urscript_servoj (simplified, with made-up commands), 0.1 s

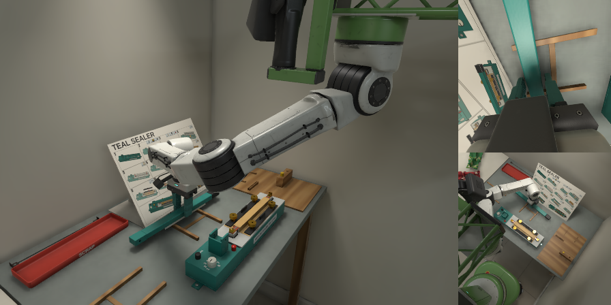R joints -58 65 99 81 -67 -78 66, 806 87 39, 0 0 -100, -100 7 0, 41. Torso joints 486. Base. Camera 208 762 617, 49 -79 -37, -84 -54 3
servoj([-1.0101, 1.1409, 1.7357, 1.4195, -1.1635, -1.3591, 1.1559])
rq_move(143)
set_torso([0.486])
set_base([0.000, 0.000, 0.0000])

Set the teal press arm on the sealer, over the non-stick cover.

servoj([-1.0094, 1.1378, 1.7369, 1.4146, -1.1601, -1.3549, 1.1587])
rq_move(251)
set_base([0.000, 0.000, -0.0003])
